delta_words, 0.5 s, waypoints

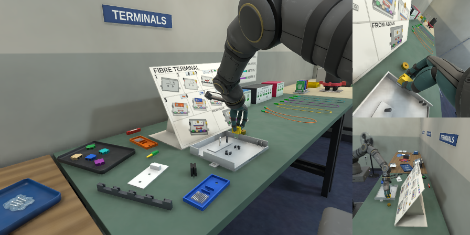R 217 243 701, -2 100 9, 77 -4 63, 10, tips 13 22 105, 20 44 106, 5 45 105. Base. Camera 292, -1 27 96, 100 5 0

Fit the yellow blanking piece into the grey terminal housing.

R down 15 near 1 close 10t502515496i498490496m500495498
